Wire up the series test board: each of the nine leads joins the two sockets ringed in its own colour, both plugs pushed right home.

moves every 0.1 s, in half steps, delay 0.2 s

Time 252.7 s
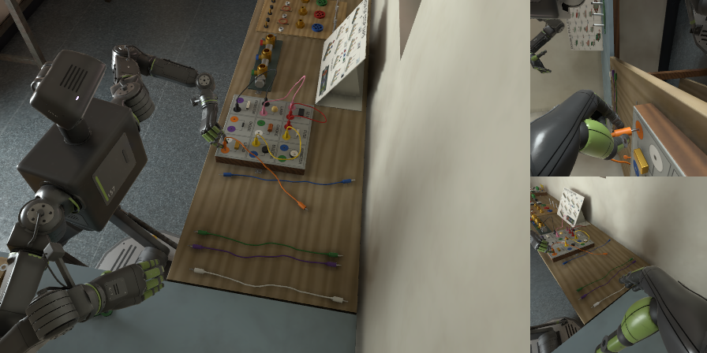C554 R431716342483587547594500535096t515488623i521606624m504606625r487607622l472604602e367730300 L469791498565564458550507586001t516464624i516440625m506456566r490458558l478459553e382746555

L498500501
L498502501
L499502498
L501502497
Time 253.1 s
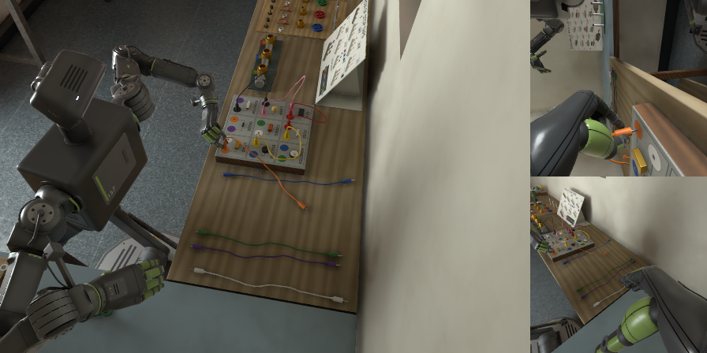C554 R431716342483587547594500535096t515488623i521606624m504606625r487607622l472604602e367730300 L469792498565564458550507586001t515464624i516441626m506456566r490458558l478460553e382746555

hold
hold
L503500501
hold
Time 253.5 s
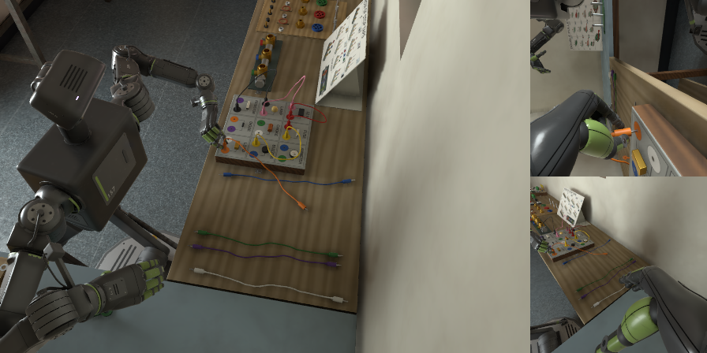C554 R431716342483587547594500535096t515488623i521606624m504606625r487607622l472604602e367730300 L468792498565564458550507586001t515464624i516441626m506456566r490458558l478460553e382747555

hold
hold
hold
L502502499
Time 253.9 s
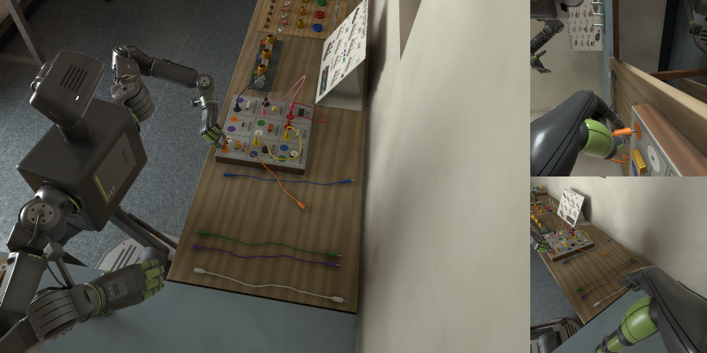C554 R431716342483587547594500535096t515488623i521606624m504606625r487607622l472604602e367730300 L469792498565564458550507586001t515464624i516441626m506456566r490458558l478460553e382747555

hold
Lt502494498i501507498
Lt503493498i501508497
Lt503492498i501509497m500500499r500500499l501499499
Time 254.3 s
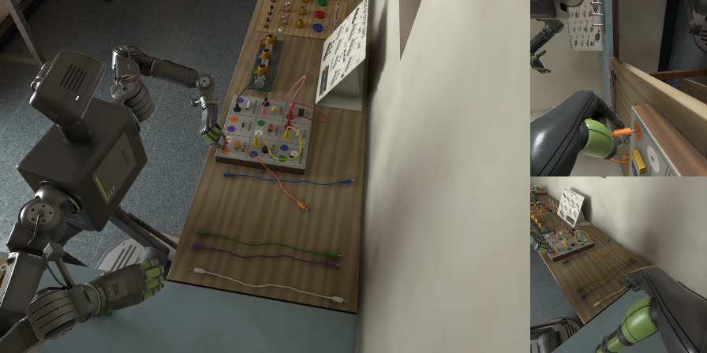C554 R431716342483587547594500535096t515488623i521606624m504606625r487607622l472604602e367730300 L469792498565564458550507586001t514464624i516441626m506456566r490458558l478460553e382747555

Lt502491497i501510497m500500498r500500498
Lt503489496i502511496m500499498r500499498l500499498
Lt503488496i502512496m500499498
L502500499503500501500
